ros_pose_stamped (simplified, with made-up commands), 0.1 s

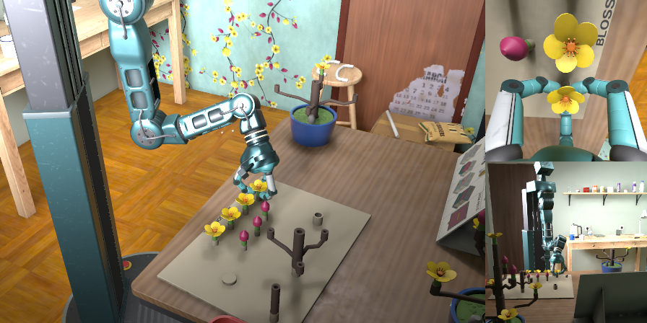R 377 -113 27, 0 0 -100, -46 89 0, 17, tips 0 -19 137, 14 8 136, -14 8 136. Base. Camera 248 -1156 824, 7 83 -55, 100 -8 0
pose: {position: {x: 0.3765, y: -0.1129, z: 0.0273}, orientation: {x: 0.237, y: -0.972, z: 0.001, w: 0.003}}
gripper: {position: 0.0172}
thumb: {thumb_x: 0.0000, thumb_y: -0.0187, thumb_z: 0.1367}
index: {index_x: 0.0139, index_y: 0.0080, index_z: 0.1363}
middle: {middle_x: -0.0139, middle_y: 0.0081, middle_z: 0.1364}
base: {forward: 0.0000, left: 0.0000, turn_left: 0.000}

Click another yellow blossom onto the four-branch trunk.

pose: {position: {x: 0.3766, y: -0.1129, z: 0.0273}, orientation: {x: 0.237, y: -0.972, z: 0.001, w: 0.003}}
gripper: {position: 0.0094}
thumb: {thumb_x: 0.0000, thumb_y: -0.0147, thumb_z: 0.1367}
index: {index_x: 0.0099, index_y: 0.0060, index_z: 0.1363}
middle: {middle_x: -0.0099, middle_y: 0.0060, middle_z: 0.1364}
